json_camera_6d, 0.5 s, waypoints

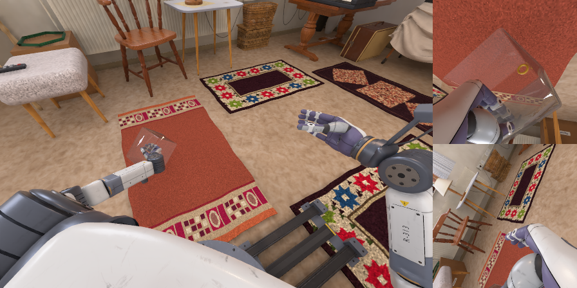R 242 -67 442, -88 -30 37, 47 -43 77, 96, tips 15 -12 123, 21 106 124, 4 106 125, -13 107 122, -28 104 102. L -398 32 873, -81 -46 37, -31 -19 -93, 0, tips 14 -37 124, 21 -49 125, 5 -49 126, -13 -49 122, -27 -51 108. Head 22 50. Camera 924, 0 -64 -77
{"right": {"position": [0.242, -0.067, 0.442], "rotation": [0.071, -0.851, -0.521, 0.470, -0.432, 0.770], "gripper": 0.096, "thumb": [0.015, -0.012, 0.123], "index": [0.021, 0.106, 0.124], "middle": [0.004, 0.106, 0.125], "ring": [-0.013, 0.107, 0.122], "little": [-0.028, 0.104, 0.102]}, "left": {"position": [-0.398, 0.032, 0.873], "rotation": [-0.495, 0.869, -0.015, -0.312, -0.193, -0.930], "gripper": 0.000, "thumb": [0.014, -0.037, 0.124], "index": [0.021, -0.049, 0.125], "middle": [0.005, -0.049, 0.126], "ring": [-0.013, -0.049, 0.122], "little": [-0.027, -0.051, 0.108]}, "head": [0.387, 0.874]}

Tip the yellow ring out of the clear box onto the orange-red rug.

{"right": {"position": [0.242, -0.067, 0.442], "rotation": [0.072, -0.850, -0.522, 0.471, -0.432, 0.769], "gripper": 0.096, "thumb": [0.015, -0.012, 0.123], "index": [0.021, 0.106, 0.124], "middle": [0.004, 0.106, 0.125], "ring": [-0.013, 0.107, 0.122], "little": [-0.028, 0.104, 0.102]}, "left": {"position": [-0.360, 0.062, 0.863], "rotation": [-0.602, 0.797, 0.056, -0.092, 0.000, -0.996], "gripper": 0.000, "thumb": [0.014, -0.068, 0.110], "index": [0.019, -0.032, 0.117], "middle": [0.005, -0.040, 0.120], "ring": [-0.011, -0.042, 0.119], "little": [-0.027, -0.051, 0.108]}, "head": [0.387, 0.874]}
